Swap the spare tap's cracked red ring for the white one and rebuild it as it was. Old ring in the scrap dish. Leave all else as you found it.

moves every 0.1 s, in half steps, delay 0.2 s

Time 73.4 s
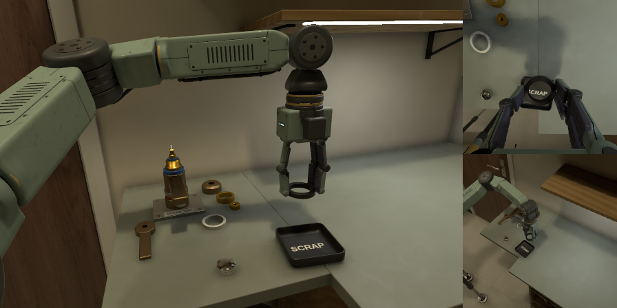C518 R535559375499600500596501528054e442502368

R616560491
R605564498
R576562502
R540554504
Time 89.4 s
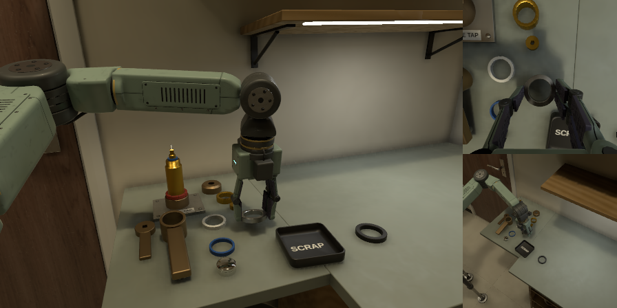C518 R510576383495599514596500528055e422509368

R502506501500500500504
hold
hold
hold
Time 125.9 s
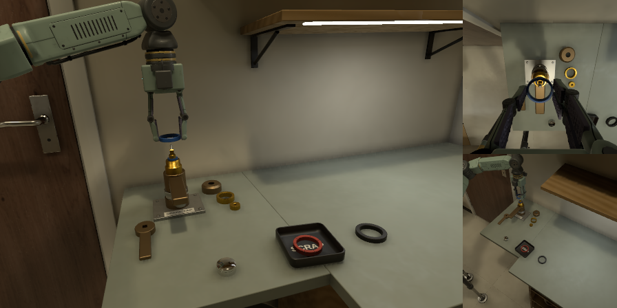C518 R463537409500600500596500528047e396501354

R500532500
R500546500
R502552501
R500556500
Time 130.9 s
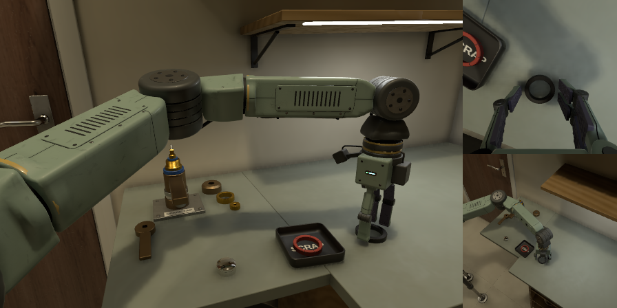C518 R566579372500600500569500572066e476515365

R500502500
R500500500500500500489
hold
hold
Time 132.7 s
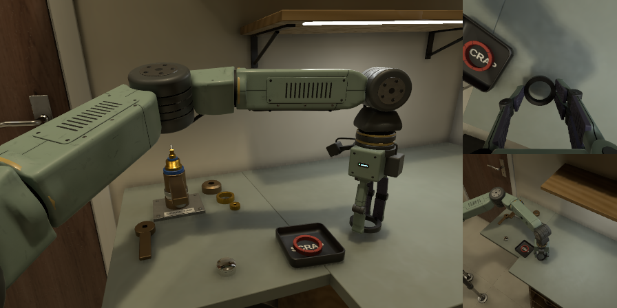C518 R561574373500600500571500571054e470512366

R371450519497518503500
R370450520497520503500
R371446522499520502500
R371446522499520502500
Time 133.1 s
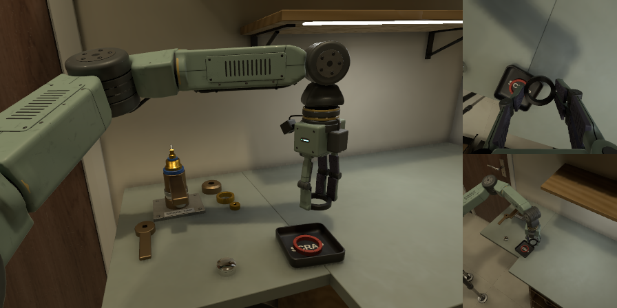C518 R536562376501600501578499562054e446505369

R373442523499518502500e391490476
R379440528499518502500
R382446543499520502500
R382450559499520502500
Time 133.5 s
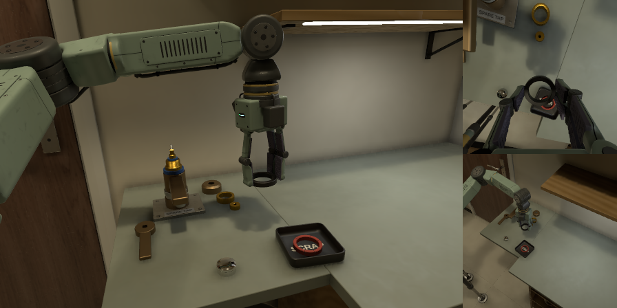C518 R510551381501600501586499551054e421502365

R386458570499520502500
R390464575500518503500
R392470579500518503500
R398476574500514503500
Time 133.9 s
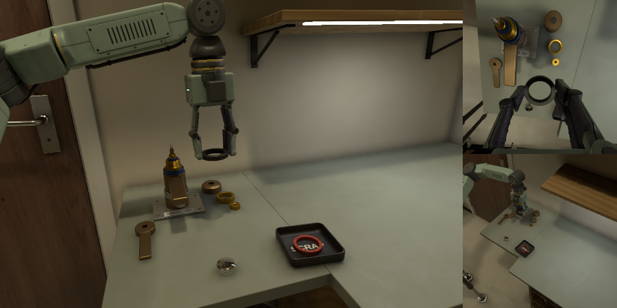C518 R487541392501600500592499539054e405502360

R418490560500510500500
R444504540
R474508520502502501500
hold
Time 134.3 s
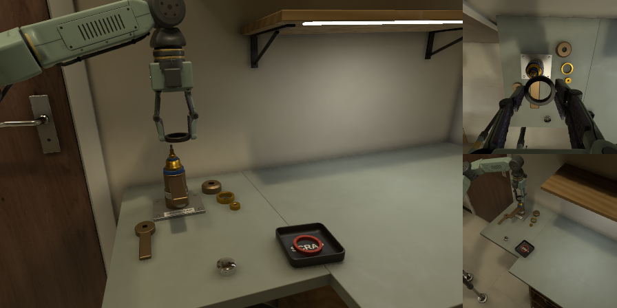C518 R467536406501600499596500529054e397503356

hold
R500500500
R499502502e501508506
R499518502
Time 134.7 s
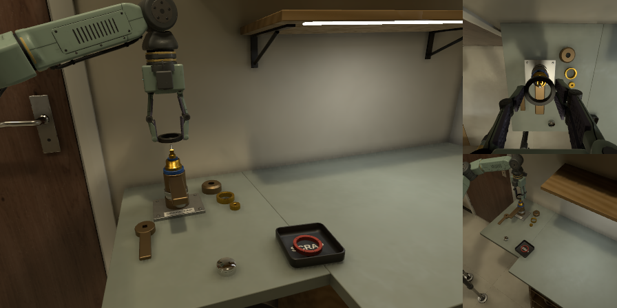C518 R463537409500600500596500528054e396504356

R502538501
R502556501
R500562500e487516497
R501560498e486502491
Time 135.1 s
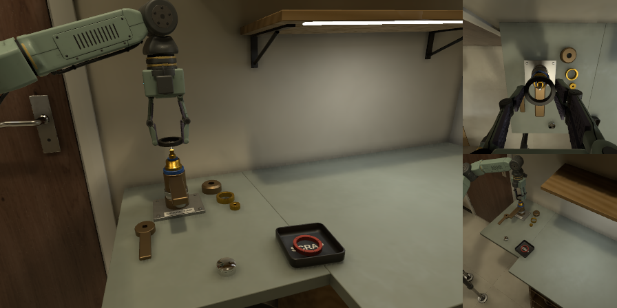C518 R463541409500600500596500528054e395507356

R500550500e491498492
R500532500e494504498
R500514500500500500510
R500504500500500500504
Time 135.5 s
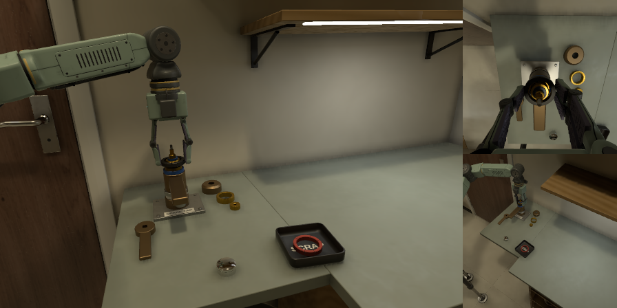C518 R463553409500600500596500528054e393508355

hold
R500500500
hold
hold
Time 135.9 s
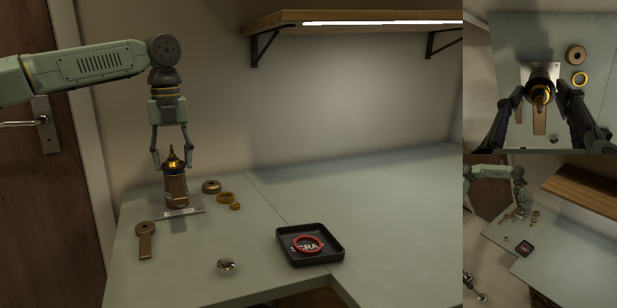C518 R463555409500600500596500528058e392509355

hold
R500478500500500500508
R503452500
R513416503
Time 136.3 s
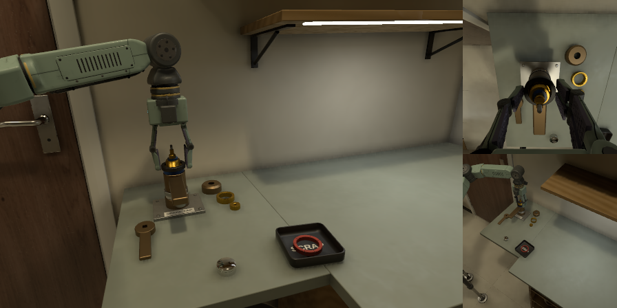C518 R463555409500600500596500528058e392509355

R528400507500500500492
R551420510
R568458514
R583516518
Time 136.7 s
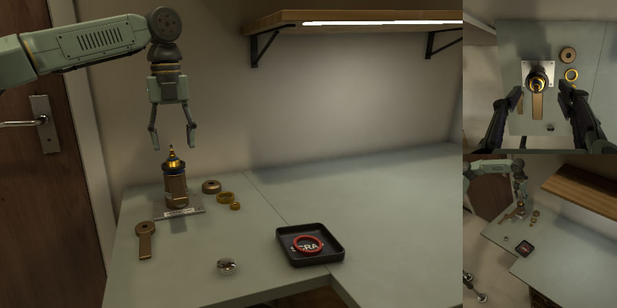C518 R466540410500600500596500528066e397502356

R587562519
R581598517
R565616515
R545626511
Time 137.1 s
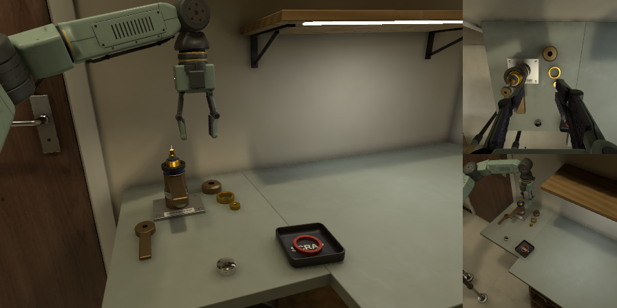C518 R482540413500600500596500528057e411501362

R531620507e506564521
R516600503
R507570501
R502538501
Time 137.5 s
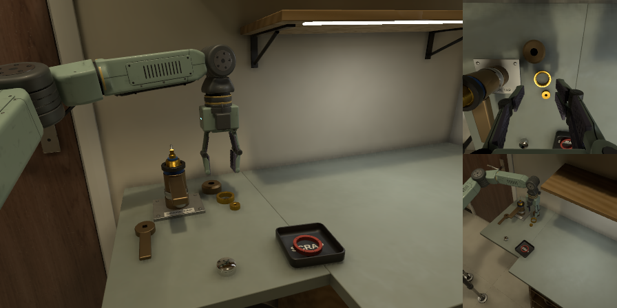C518 R492564415499600500596501528057e416512368

R500518500
hold
hold
hold
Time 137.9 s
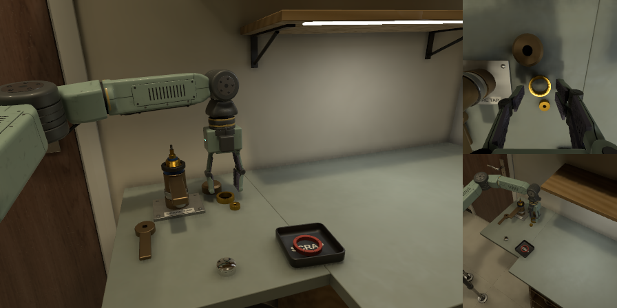C518 R493574415500600500596500528057e416517369

R500510500
R500520500
R500526500
R500524500500500500494
R500518500
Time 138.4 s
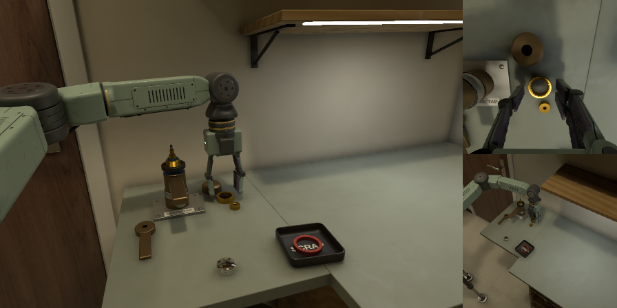C518 R493576415500600500596500528057e416518369

R500510500
R500504500
hold
R500500500500500500490
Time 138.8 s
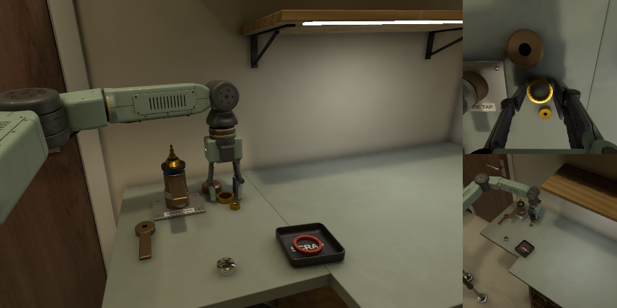C518 R493580415500600500596500528051e415520369

hold
hold
R500500500
hold
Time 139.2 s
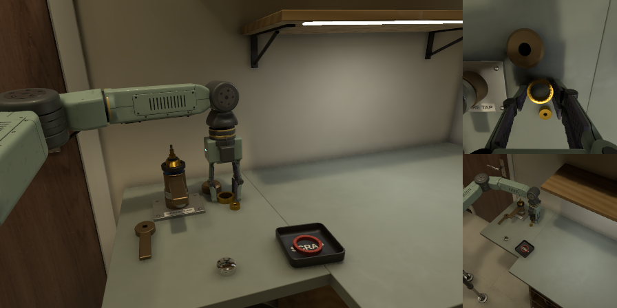C518 R493580415500600500596500528046e415520369

R500500500500500500494
hold
hold
R500478500500496500500
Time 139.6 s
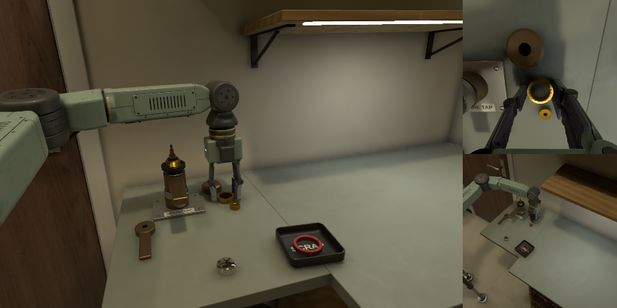C518 R493580415500600500596500528045e415520369

R498454499500488500500
R494418498500466500500
R487394497500442500500
R475376495500426500500
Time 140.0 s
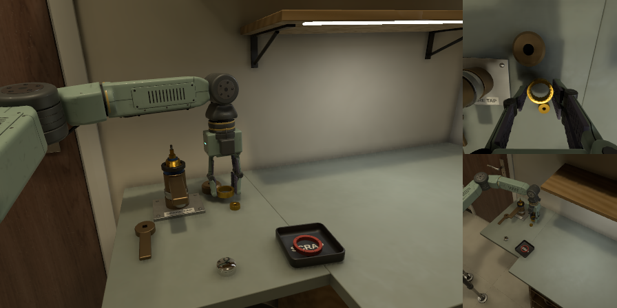C518 R493574415500600500594500534045e415518369

R462376493500420500500
R443384487500418500500
R426398483500418500500
R410424478500422500500
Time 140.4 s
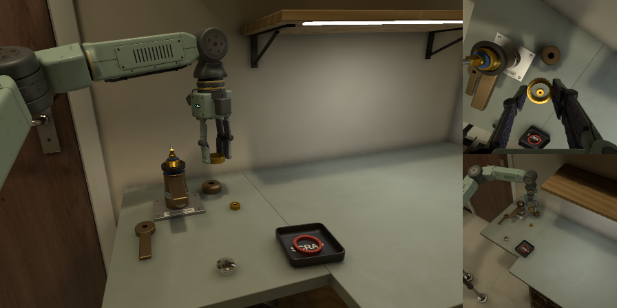C518 R487549414500600500564500576045e414504364

R401448479497426500500
R417480482497448500500e443484459
R442504486499470502500e456500475
R472512493e478506490
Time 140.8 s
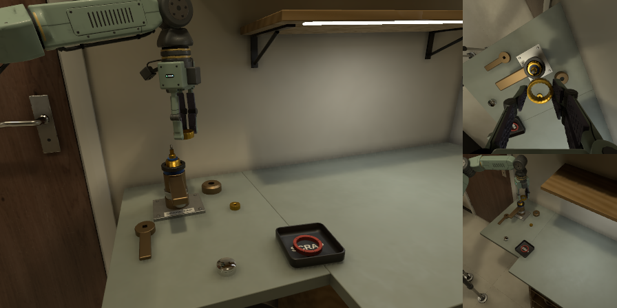C518 R469535410500600500516500599045e403493354

Re494502498
R500502500500500500500
R502500501
R500502500
R500514500
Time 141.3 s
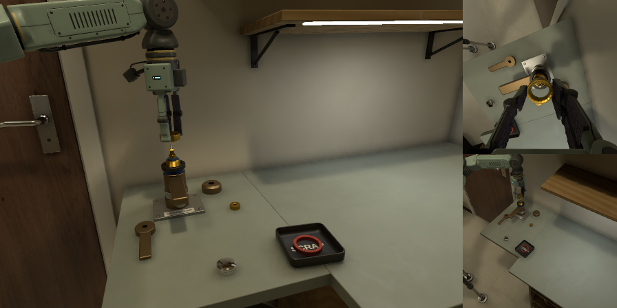C518 R463536409500600500508500600045e397493350

R500530500
R500546500
R500550500
R500548500
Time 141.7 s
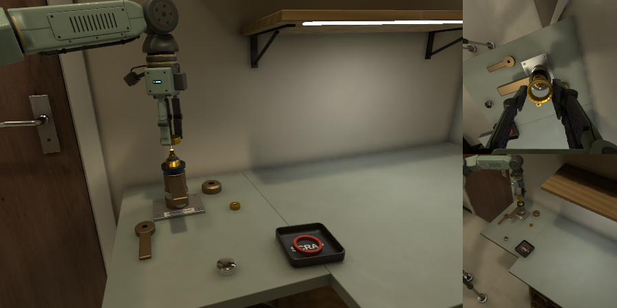C518 R463539409500600500508500600045e396494351

R500540500
R500524500
R500512500
hold
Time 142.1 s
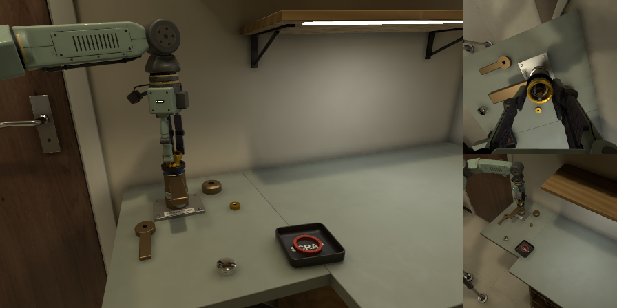C518 R464549409500600500508500600045e394498352

hold
R500502500500542500500
R500502500500588500500
R500502500500616500500
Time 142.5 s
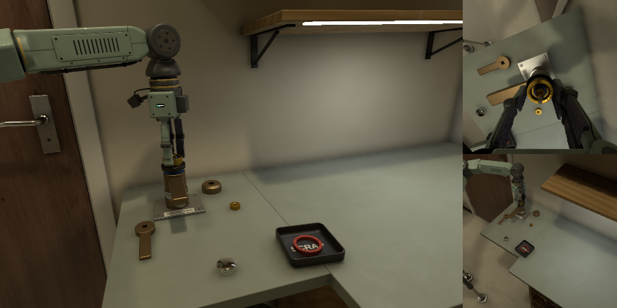C518 R463550409500600500510500600045e394498352

R500502500500622500500
R500502500500628500500
R500502500499628502500e500540516
R500502500499626502500
